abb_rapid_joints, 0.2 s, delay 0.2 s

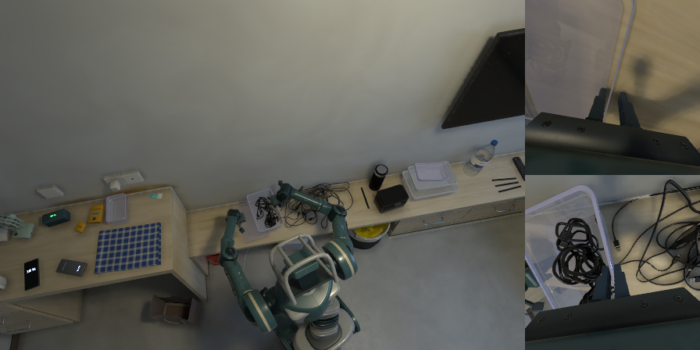R joints 55 34 -50 86 64 -89 52, 548 -173 135, 16 23 -96, -20 -95 -25, 8. L joints 80 1 -118 37 -76 57 22, 622 67 23, 15 -4 -99, 24 97 0, 22. Torso joints 118. Base. Camera -224 236 1998, 46 -21 -86, -51 -86 -7
T_ROB_R: MoveAbsJ [54.5,33.6,-49.6,86.5,63.5,-89.4,51.7], vmax, fine, tool0;
T_ROB_R: g_MoveTo 7.9;
T_ROB_L: MoveAbsJ [79.9,0.7,-118.3,36.6,-76.1,56.7,22.1], vmax, fine, tool0;
T_ROB_L: g_MoveTo 22.3;
Set_torso [117.9];
Set_base [0.0,0.0,0.0];

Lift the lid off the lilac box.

T_ROB_R: MoveAbsJ [54.5,33.6,-49.4,86.4,63.8,-89.3,51.6], vmax, fine, tool0;
T_ROB_R: g_MoveTo 5.2;
T_ROB_L: MoveAbsJ [77.8,-0.9,-117.8,32.4,-75.7,56.6,19.9], vmax, fine, tool0;
Set_base [0.1,0.0,0.0];
